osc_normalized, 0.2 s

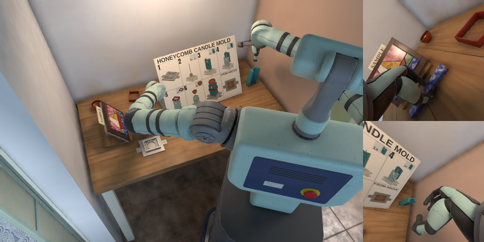R 558 119 276, -6 -13 -99, 100 2 -6, 16, tips 14 20 91, 14 60 92, 5 36 62. L 290 611 15, -14 -1 -99, 40 -92 -5, 6, tips 13 -26 104, 13 -53 105, 5 -37 53. Base. Camera -469 209 1077, 60 14 -79, 23 -97 0

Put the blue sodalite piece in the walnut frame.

[0.000, 0.000, 0.000, 0.000, 0.000, 0.000, 0.60, 0.000, 0.000, 0.000, 0.000, 0.000, 0.000, 0.000, 0.000, 0.000, -0.001, -0.001, 0.033, -0.016, -0.003, -0.028, 1.00, 0.000, 0.000, 0.000, 0.000, 0.000, 0.000, 0.000, 0.000, 0.000, 0.000, 0.000, 0.000]
